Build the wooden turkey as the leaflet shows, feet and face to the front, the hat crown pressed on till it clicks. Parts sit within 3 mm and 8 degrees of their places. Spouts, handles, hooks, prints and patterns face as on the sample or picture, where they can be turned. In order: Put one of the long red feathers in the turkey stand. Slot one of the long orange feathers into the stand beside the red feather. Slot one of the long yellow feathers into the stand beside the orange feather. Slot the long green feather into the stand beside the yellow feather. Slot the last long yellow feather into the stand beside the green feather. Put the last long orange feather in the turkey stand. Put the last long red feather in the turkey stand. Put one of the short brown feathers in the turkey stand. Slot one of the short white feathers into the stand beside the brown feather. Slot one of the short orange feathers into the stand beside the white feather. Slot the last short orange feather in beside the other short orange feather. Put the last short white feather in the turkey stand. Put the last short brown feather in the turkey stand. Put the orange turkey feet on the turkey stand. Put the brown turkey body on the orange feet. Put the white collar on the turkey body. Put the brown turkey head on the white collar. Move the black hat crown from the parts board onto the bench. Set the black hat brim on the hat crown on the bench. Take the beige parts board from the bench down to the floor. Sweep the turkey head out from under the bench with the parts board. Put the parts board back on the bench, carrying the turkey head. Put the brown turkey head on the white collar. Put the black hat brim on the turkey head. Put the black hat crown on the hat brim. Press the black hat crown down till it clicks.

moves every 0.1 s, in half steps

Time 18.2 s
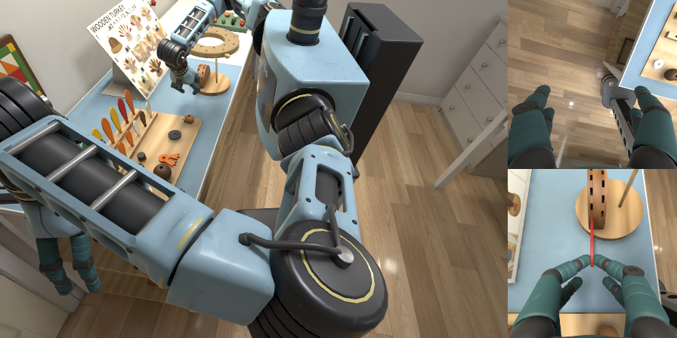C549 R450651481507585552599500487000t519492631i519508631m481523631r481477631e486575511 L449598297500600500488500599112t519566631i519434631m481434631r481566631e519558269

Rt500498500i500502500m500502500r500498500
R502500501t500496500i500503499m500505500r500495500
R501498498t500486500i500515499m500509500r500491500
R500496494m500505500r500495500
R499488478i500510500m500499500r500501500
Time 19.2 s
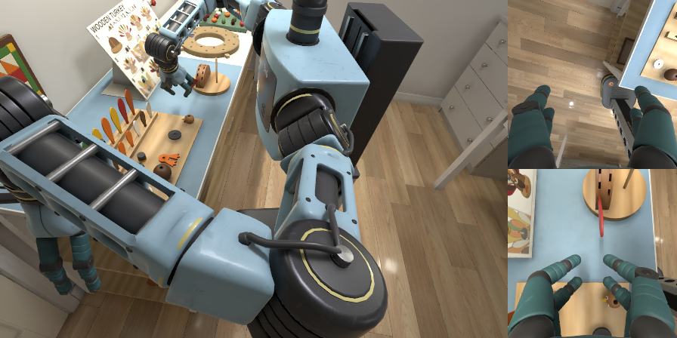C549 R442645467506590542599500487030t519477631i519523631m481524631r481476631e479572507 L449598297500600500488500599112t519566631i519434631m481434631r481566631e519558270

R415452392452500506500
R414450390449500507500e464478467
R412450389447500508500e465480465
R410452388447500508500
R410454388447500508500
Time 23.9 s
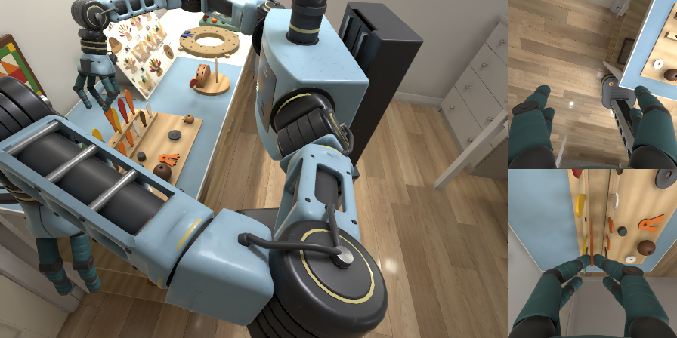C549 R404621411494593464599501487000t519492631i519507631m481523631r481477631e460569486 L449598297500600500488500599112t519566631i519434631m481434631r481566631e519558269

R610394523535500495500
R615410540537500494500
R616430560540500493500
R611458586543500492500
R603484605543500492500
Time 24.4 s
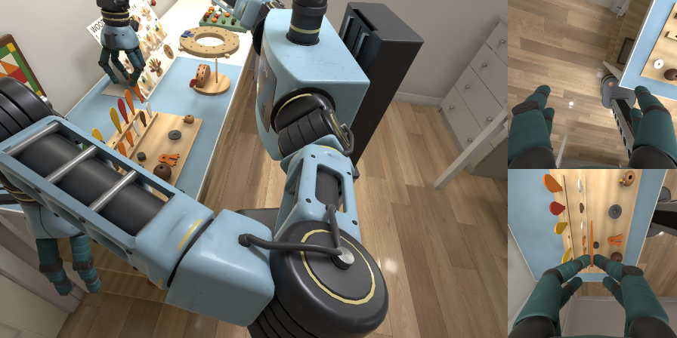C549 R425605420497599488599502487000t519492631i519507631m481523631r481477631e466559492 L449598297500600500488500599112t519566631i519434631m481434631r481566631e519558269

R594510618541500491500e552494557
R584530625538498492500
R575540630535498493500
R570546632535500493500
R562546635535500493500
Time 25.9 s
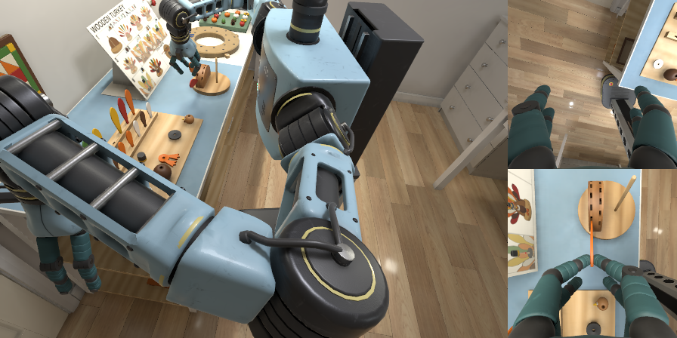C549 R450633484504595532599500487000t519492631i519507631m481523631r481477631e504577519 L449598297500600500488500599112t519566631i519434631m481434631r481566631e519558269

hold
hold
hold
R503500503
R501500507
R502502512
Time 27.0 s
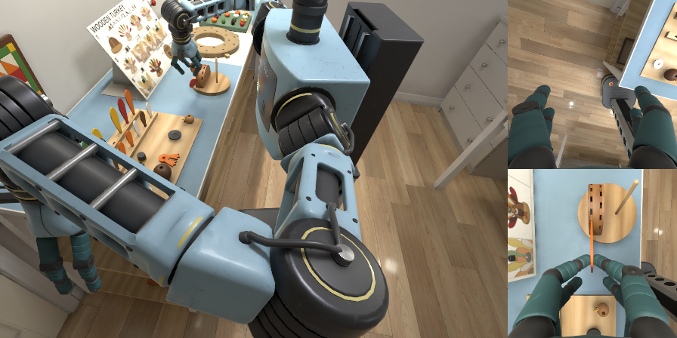C549 R451635487504595532599500488000t519492631i519507631m481523631r481477631e507578519 L449598297500600500488500599112t519566631i519434631m481434631r481566631e519558269

R502510512
R502510510
R504510510
R504510510
R504510510
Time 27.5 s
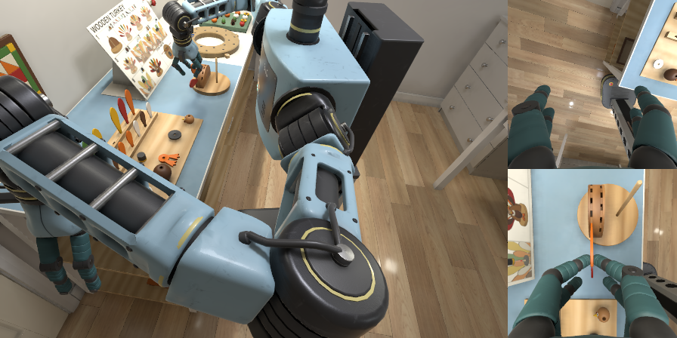C549 R451637489504595532599500488000t519492631i519507631m481523631r481477631e508579519 L449598297500600500488500599112t519566631i519434631m481434631r481566631e519558269

hold
hold
hold
R501502503t500501499i500499499
Rt500501500i500500499
Rt500499500i500501500m500501500r500499500
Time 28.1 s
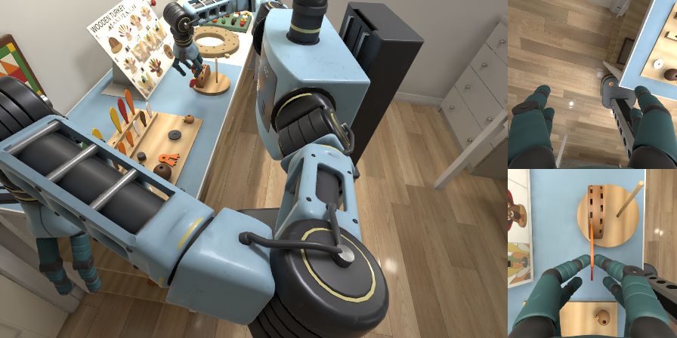C549 R451638490504595532599500488001t518491631i519509631m481523631r481477631e509579519 L449598297500600500488500599112t519566631i519434631m481434631r481566631e519558269

R502498501t500497500i500502500m500504500r500496500
Rt500495500i500504500m500506500r500494500
R502494496t500485500i500515500m500508500r500492500
R500482485t500488500i500513500m500503500r500497500
R496468468m500497500r500503500
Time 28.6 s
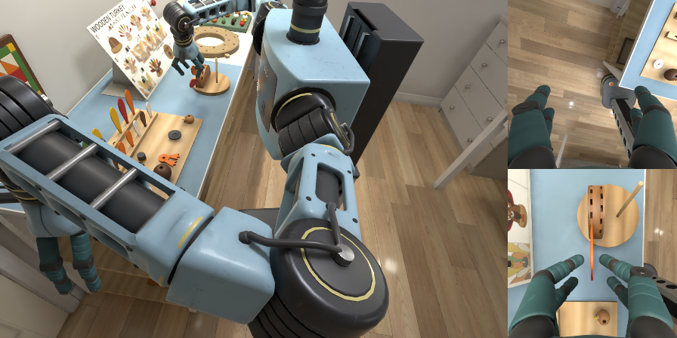C549 R451637490504595532599500487024t518479631i519520632m481530631r481470631e509579519 L449598297500600500488500599112t519566631i519434631m481434631r481566631e519558269

R487458444498500499500m500493500r500507500
R473456419494500500500
R455466401489500500500e404460470
R441482388484500502500e393452459
R429494381481500503500e389454449
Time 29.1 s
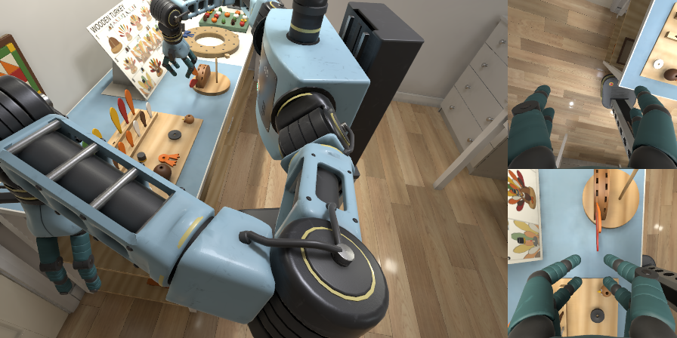C549 R445631475504596528599500488030t519477631i519523631m481523631r481477631e494573515 L449598297500600500488500599112t519566631i519434631m481434631r481566631e519558269

R425500379479500504500e393458440
R424502377479500504500e396470432
R422502376477500503500e406474430
R420502375477500503500
R420502377476500505500
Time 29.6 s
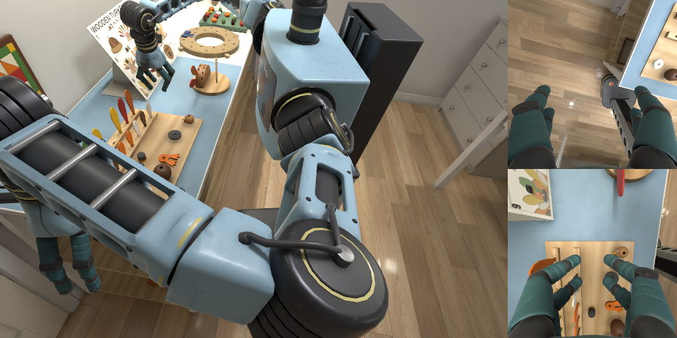C549 R429631451503599515599499487030t519477631i519523631m481523631r481477631e474567503 L449598297500600500488500599112t519566631i519434631m481434631r481566631e519558269

R420500377476500505500
R421500378476500505500
R422498376476500505500
R422498376476500505500
R422496376476500505500
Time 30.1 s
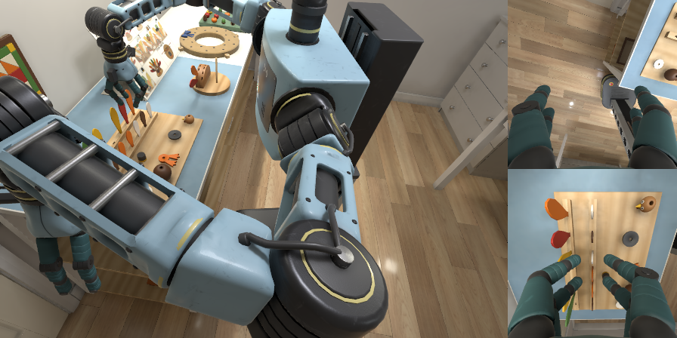C549 R414631426501600501599499487030t519477631i519523631m481523631r481477631e460567486 L449598297500600500488500599112t519566631i519434631m481434631r481566631e519558269

R422496376476500505500
R425496379478502506500
R429498385478502506500
R441504403482502506500
R455510427485500505500
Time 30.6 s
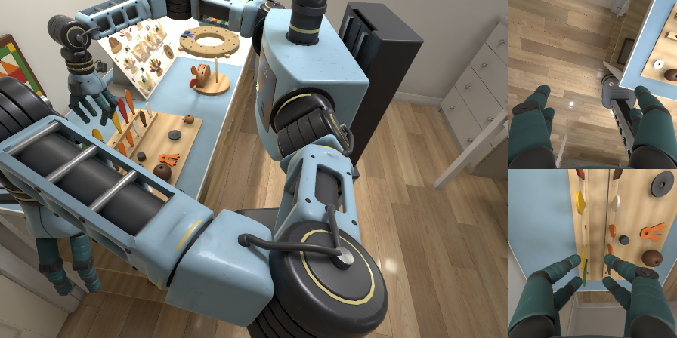C549 R399630403499599487599499487030t518477631i519523631m481523631r481477631e452570466 L449598297500600500488500599112t519566631i519434631m481434631r481566631e519558269

R473510456
hold
hold
hold
hold
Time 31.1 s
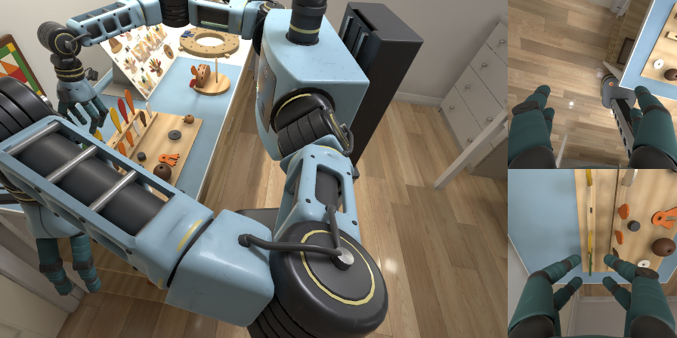C549 R396632397498599483599500487030t519477631i519523631m481523631r481477631e451572460 L449598297500600500488500599112t519566631i519434631m481434631r481566631e519558269

hold
hold
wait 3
R502516505
R500532504
R501544503500502500500
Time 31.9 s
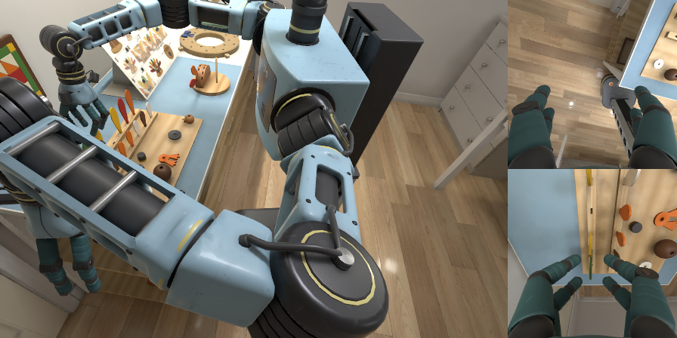C549 R395634397498599483599500487030t519477631i519523631m481523631r481477631e451573460 L449598297500600500488500599112t519566631i519434631m481434631r481566631e519558269

R501544503
R504532502
R503518503
hold
hold
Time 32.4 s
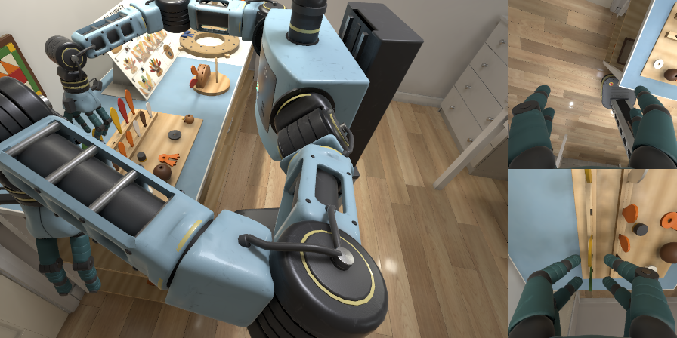C549 R395640397498599483599500486030t519477631i519523631m481523631r481477631e451576460 L449598297500600500488500599112t519566631i519434631m481434631r481566631e519558269

hold
hold
Rt500517499i500490500
hold
Rt500513499i500489500
Ri500489499
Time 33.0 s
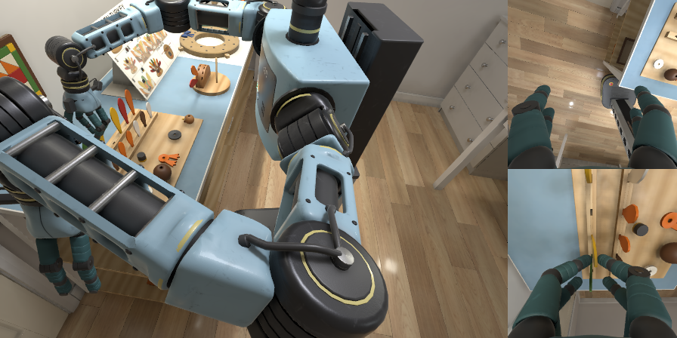C549 R395640397498599483599500486004t518493630i519513631m481523631r481477631e451576460 L449598297500600500488500599112t519566631i519434631m481434631r481566631e519558269

hold
Ri500494498
Ri500491497
Rt500502499i500489495
Rt500503499i500487494
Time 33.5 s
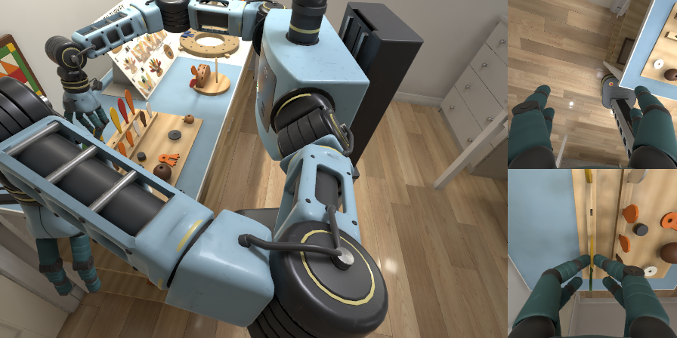C549 R395640397498599483599500486000t518491631i519507631m481523631r481477631e451576460 L449598297500600500488500599112t519566631i519434631m481434631r481566631e519558269

Rt500505498i500487493
Rt500508498i500486493
Rt500509497
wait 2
R502478501
R504456502
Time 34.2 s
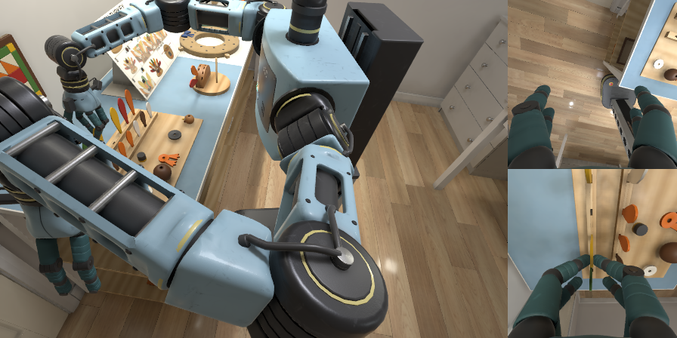C549 R395639397498599483599500486000t518492632i519507630m481523631r481477631e451575460 L449598297500600500488500599112t519566631i519434631m481434631r481566631e519558269

R505426504
R509406508
R525390524502500501500
R543386542504500500500e518438549
R569404564507500499500
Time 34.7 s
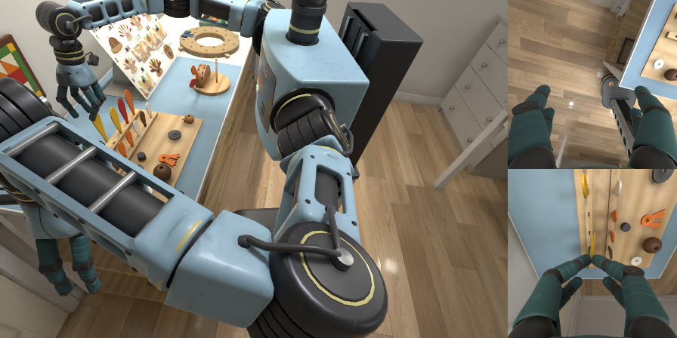C549 R399620400497599484599501486000t518492632i519507630m481523631r481477631e452567465 L449598297500600500488500599112t519566631i519434631m481434631r481566631e519558269

R588432585510500498500
R599464600510498496500
R600486614512498497500
R589498624512498497500
R576502634515500495500
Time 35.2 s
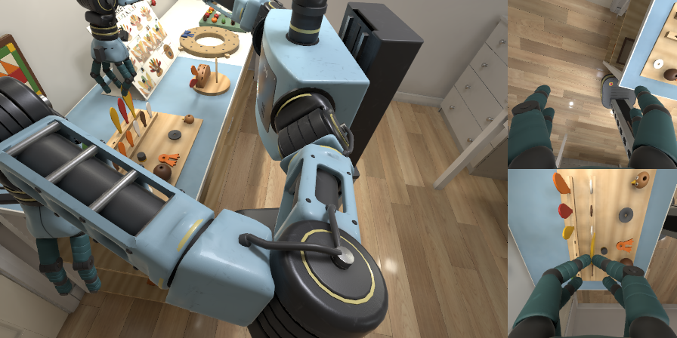C549 R416614421497600491599501487000t518492632i519507630m481523631r481477631e461561486 L449598297500600500488500599112t519566631i519434631m481434631r481566631e519558269

R560502640515500495500
R549502647515500495500
R536502650515500495500
R529500651515500495500e574516571
R522500653514500497500e574516562
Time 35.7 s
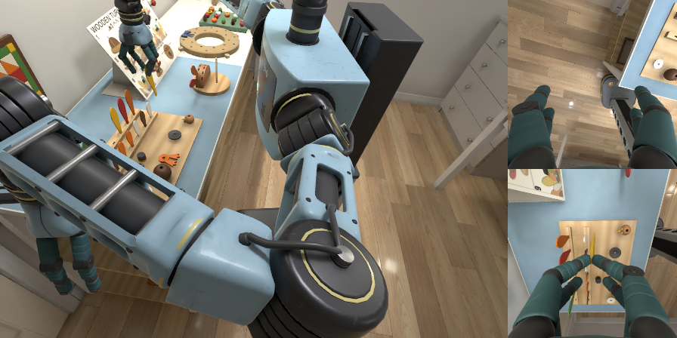C549 R424614446499600499599501486000t518492632i519507630m481523631r481477631e476565503 L449598297500600500488500599112t519566631i519434631m481434631r481566631e519558269

R518498653514500497500
R518498653514500497500
R522500653515500495500
R532502650517500496500
R545504645517500496500
